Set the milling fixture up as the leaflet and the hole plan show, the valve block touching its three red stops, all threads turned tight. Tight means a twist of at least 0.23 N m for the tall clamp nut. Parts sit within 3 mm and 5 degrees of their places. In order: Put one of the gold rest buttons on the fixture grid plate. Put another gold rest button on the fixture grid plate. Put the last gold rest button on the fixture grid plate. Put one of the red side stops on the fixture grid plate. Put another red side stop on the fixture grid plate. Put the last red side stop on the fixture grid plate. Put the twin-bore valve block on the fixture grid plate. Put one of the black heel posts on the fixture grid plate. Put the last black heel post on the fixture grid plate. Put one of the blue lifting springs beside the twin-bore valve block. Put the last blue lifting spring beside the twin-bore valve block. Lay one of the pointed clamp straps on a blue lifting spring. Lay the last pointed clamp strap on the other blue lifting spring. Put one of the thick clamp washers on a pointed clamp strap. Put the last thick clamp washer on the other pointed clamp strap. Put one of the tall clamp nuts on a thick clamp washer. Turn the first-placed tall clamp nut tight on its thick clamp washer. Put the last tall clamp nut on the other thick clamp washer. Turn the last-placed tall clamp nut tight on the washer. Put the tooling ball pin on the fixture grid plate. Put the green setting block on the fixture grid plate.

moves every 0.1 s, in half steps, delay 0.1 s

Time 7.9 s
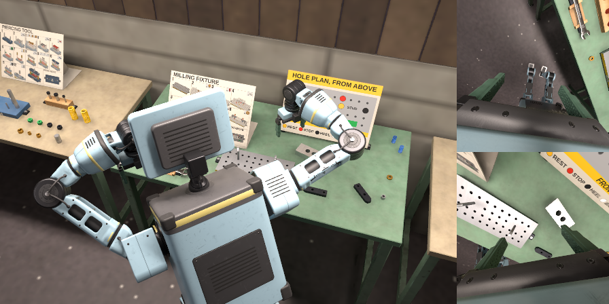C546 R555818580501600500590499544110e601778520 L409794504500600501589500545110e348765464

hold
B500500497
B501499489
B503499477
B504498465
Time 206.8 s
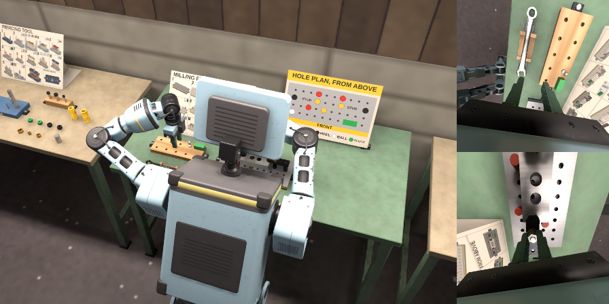C546 R498843579500600500483500402016e562790535 L432825575500600500534500594036e364795550

hold
hold
R500500500500462500511
R500500500500424500500e500502500
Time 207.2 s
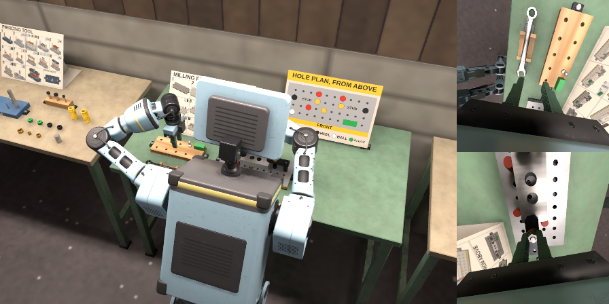C546 R498843579500600500482500402016e562790535 L432825575500600500534500594036e364795550

R500500500500408500500
R500500500500406500500
R500500500500406500500e499506502
R500500500500412500500
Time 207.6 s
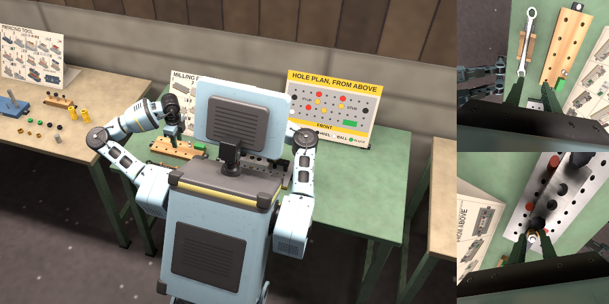C546 R498843579500600500548500412027e562792536 L432825575500600500534500594036e364795550

R500500500500444500500
R500502500500486500473
R500500500500530500500
R500500500500562500500
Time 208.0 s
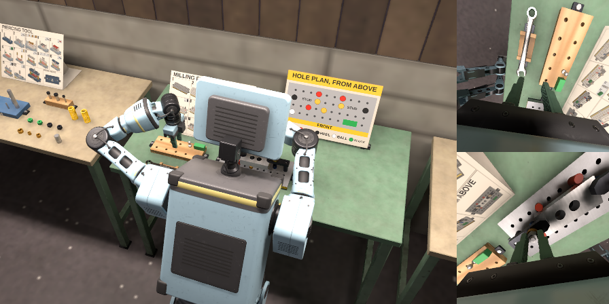C546 R498843579500600500571500430017e562793536 L432825575500600500534500594036e364794550

R500500500500578500500e500490500
R500500500500576500500
R500500500500550500500
hold
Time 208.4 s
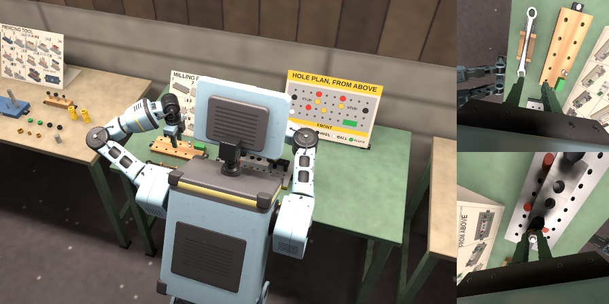C546 R498843579500600500528500404017e562791535 L432825575500600500534500594036e364794550

hold
hold
R500500500500530500500
R500500500500554500500
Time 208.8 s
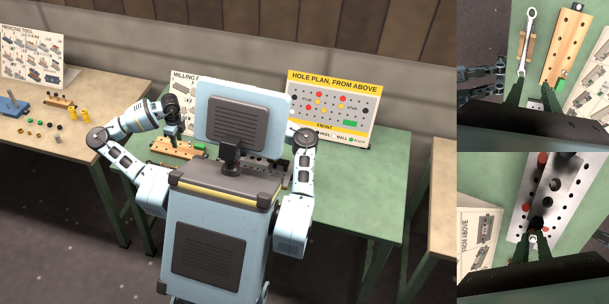C546 R498843579500600500522500403017e562791535 L432825575500600500534500594036e364794550

R500500500500542500500
hold
R500500500500506500500
hold
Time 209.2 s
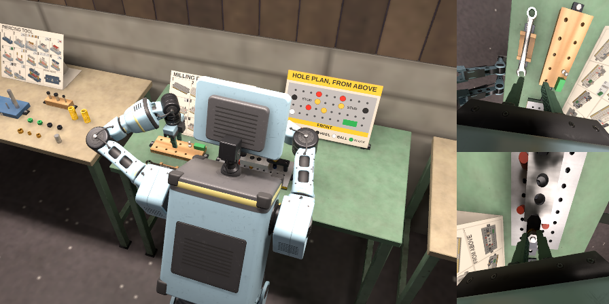C546 R498843579500600500500500400017e562791535 L432825575500600500534500594036e364794550

R500500500500504500511
hold
hold
hold
R500496500
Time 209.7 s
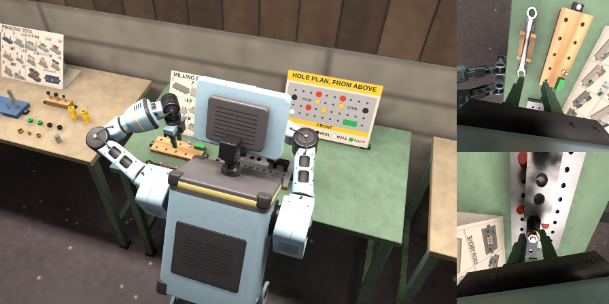C546 R498843579500600500499500400028e562791535 L432825575500600500534500594036e364794550

R501476498e497480498
R506456494500500500506
R524450480
R548456462499502502500
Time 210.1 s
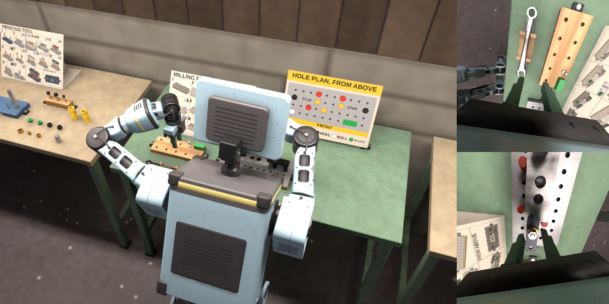C546 R499838579500600500498500400034e563788535 L432825575500600500534500594036e364795550

R569462447499504502500
R581464435499506502500
R586468431499506502500e598482450
R587472430499504502500e596482442
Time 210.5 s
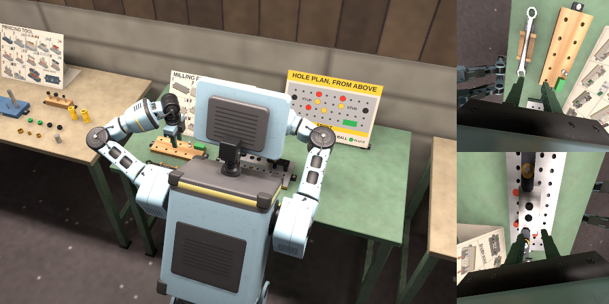C546 R512829568499600500495500400034e579784529 L432825575500600500534500594036e364795550

R587476430499504502500
R588478428499506502500
R590480429497506501500
R590482429497506501500e577482412
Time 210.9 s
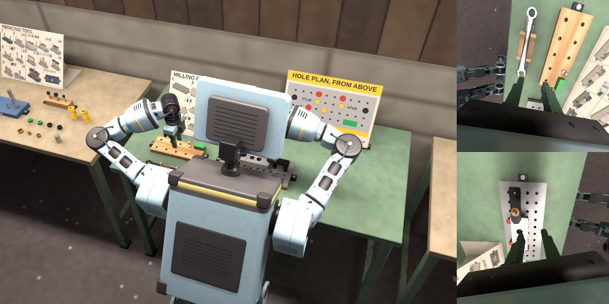C546 R531824554497600501492501400034e599782515 L432825575500600500534500594036e364794550

R588486428499506502500e575482401
R588488428499504502500e568500401
R587494430499504502500e562520402
R584498435499504502500e552522403
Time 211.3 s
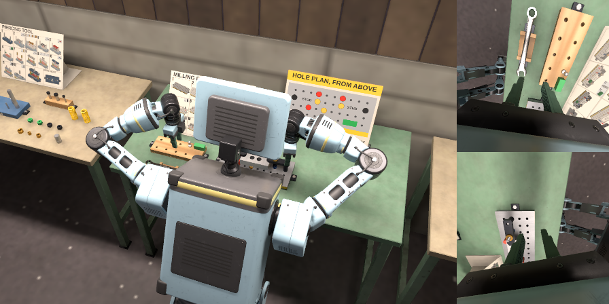C546 R550820538496600501488500401034e615780495 L432825575500600500534500594036e364795550

R567510446
R549518460498502499500
R527516479498502499500
hold
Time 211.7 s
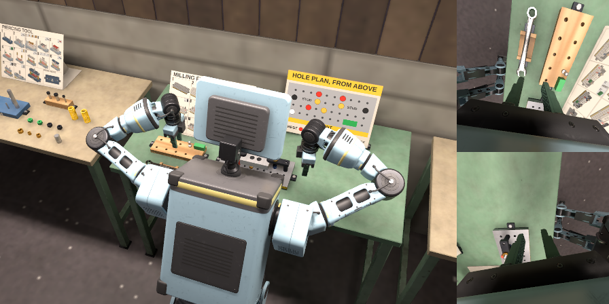C546 R565822527496600501485500401034e624786477 L432825575500600500534500594036e364794550

hold
hold
hold
B502502500
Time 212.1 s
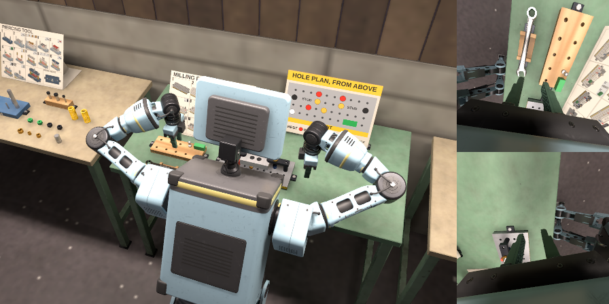C546 R566823526496600500485500401034e625786476 L432825575500600500534500594036e364794550

B506507500
B511513500
B516517500
B520522500
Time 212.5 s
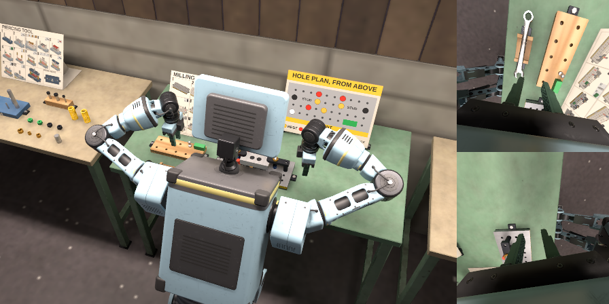C546 R564823530496600500485500401034e623786479 L430825579500600500534500594036e362794553

B523526500
B526529500
B529532500
B532535500
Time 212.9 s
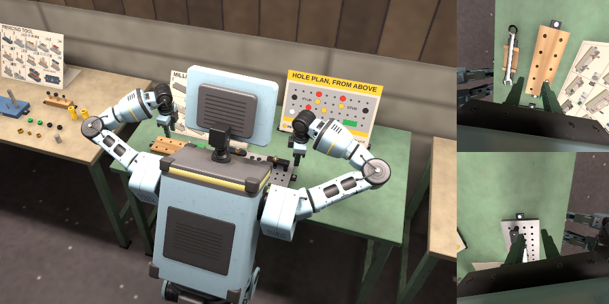C546 R556822543496600500485500401034e616786492 L422825592500600500534500594036e355794566

B533536500
B533537501
B533537501
B533537500
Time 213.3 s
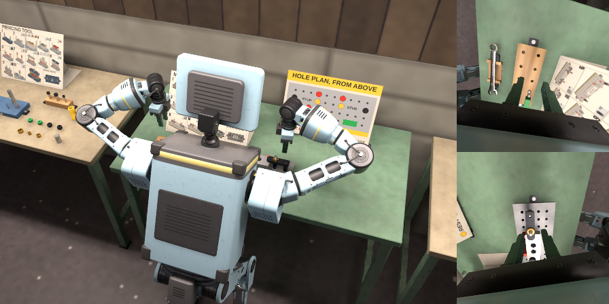C546 R546823563496600500485500401034e606786510 L412825611500600500534500594036e345794584

B533536500
B531534500
B528531500
B525528500
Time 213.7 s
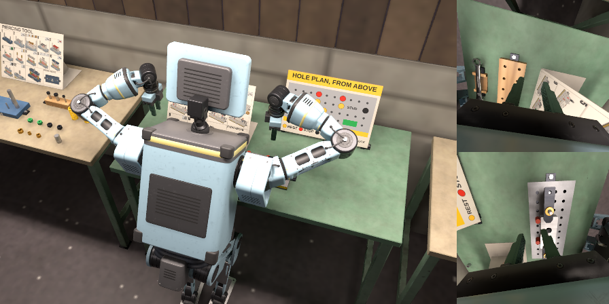C546 R536823581496600500485500401034e596786529 L402825630500600500534500594036e335794602

B522525500
B519521500
B515516500
B510511500
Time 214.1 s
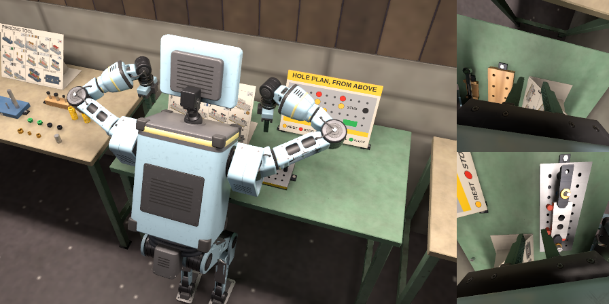C546 R530823593496600500485500401034e589786542 L396825642500600500534500594036e328794615

B505506500
hold
hold
hold
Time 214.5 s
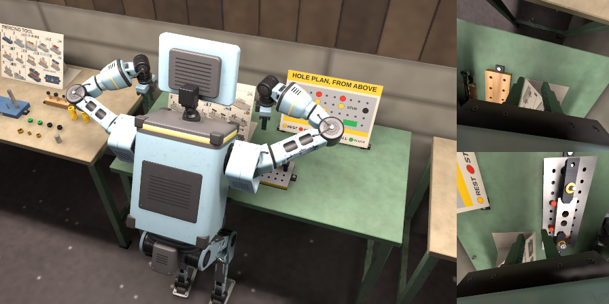C546 R528823595496600500485500401034e587786545 L394825644500600500534500594036e326794619

hold
hold
hold
hold
R510488518
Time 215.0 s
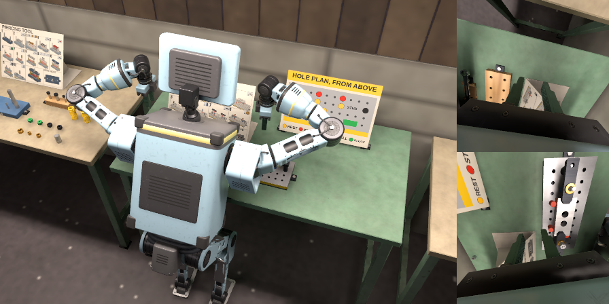C546 R528823595496600500485500401034e587786545 L395825644500600500534500594036e326794619

R519474541502502501500
R525462561502504504500
R528454575503504507500
R529452582504506509500
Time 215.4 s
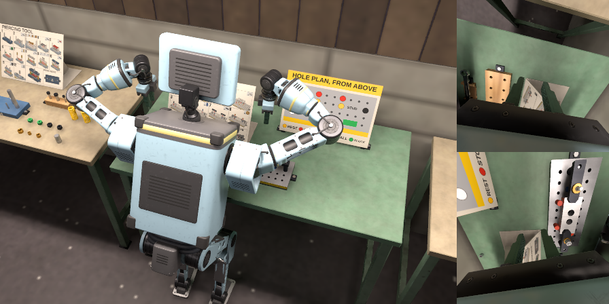C546 R532818603494600501483500401034e586785548 L395825644500600500534500594036e326794619

R525454584504510512500
R517458589505512515500e477484544
R508462592505514515500e472480548
R494468596506514516500
